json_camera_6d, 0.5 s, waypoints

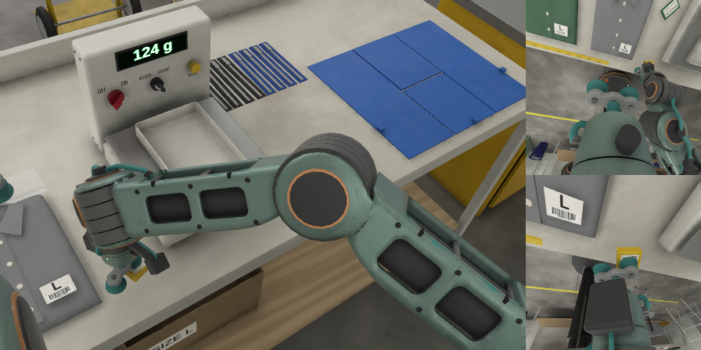R -223 156 855, -8 63 78, 36 -71 61, 0. L -324 30 605, -9 64 76, 82 -39 43, 40. Camera 842, 9 -65 -75
{"right": {"position": [-0.223, 0.156, 0.855], "rotation": [-0.928, -0.330, 0.174, 0.365, -0.707, 0.606], "gripper": 0.000}, "left": {"position": [-0.324, 0.030, 0.605], "rotation": [-0.569, -0.660, 0.490, 0.817, -0.388, 0.426], "gripper": 0.040}}

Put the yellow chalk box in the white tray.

{"right": {"position": [-0.173, 0.059, 0.863], "rotation": [-0.877, -0.407, 0.253, 0.472, -0.641, 0.605], "gripper": 0.000}, "left": {"position": [-0.324, 0.030, 0.605], "rotation": [-0.569, -0.660, 0.490, 0.817, -0.388, 0.427], "gripper": 0.040}}
